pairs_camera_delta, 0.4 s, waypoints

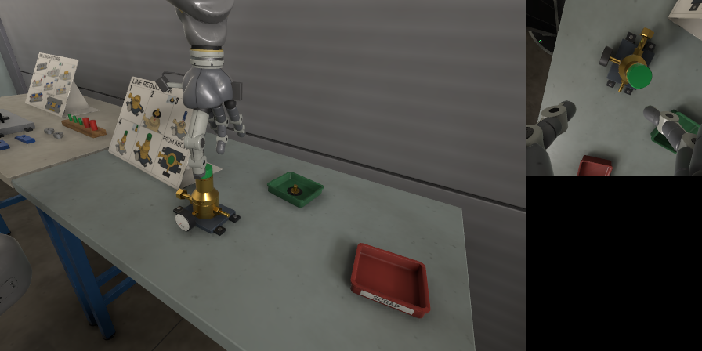R -110 -46 557, -5 88 48, 21 -46 86, 95, tips 0 -66 176, 30 124 158, 0 52 178, -30 124 158. Base. Camera 441, 5 -87 -49

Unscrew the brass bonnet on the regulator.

position x=-17 y=+1 z=+26 rotation rx=-1.9 ry=+35.0 rz=+19.7 grip=-20 thumb thumb_x=+0 thumb_y=+15 thumb_z=+0 index index_x=+0 index_y=+1 index_z=-1 middle middle_x=+0 middle_y=-7 middle_z=+0 ring ring_x=+0 ring_y=+1 ring_z=-1 | base forward=+0 left=+0 turn_left=+0.0
